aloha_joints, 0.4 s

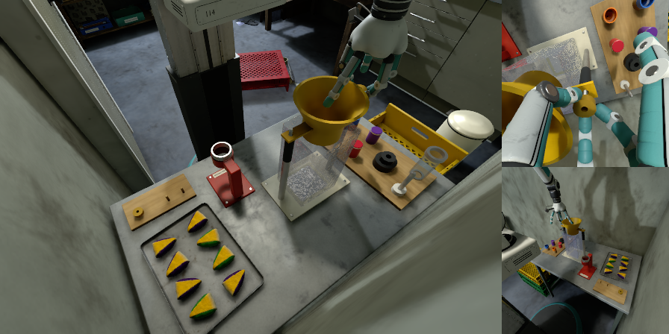R joints -15 26 110 -4 41 0, 557 120 326, 5 -4 -100, 95 30 4, 24, tips 0 -20 146, 89 -29 145, 11 16 146, -12 16 146, -96 -31 143. Torso joints 878. Camera 817 -334 673, -50 30 -81, 54 84 -3
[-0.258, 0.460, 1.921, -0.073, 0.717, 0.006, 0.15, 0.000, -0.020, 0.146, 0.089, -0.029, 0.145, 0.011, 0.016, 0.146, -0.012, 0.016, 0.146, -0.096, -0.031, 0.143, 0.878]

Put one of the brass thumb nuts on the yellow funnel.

[-0.257, 0.465, 1.921, -0.074, 0.712, 0.006, 0.06, -0.001, -0.014, 0.143, 0.089, -0.029, 0.145, 0.006, 0.009, 0.142, -0.007, 0.013, 0.143, -0.100, -0.032, 0.140, 0.878]
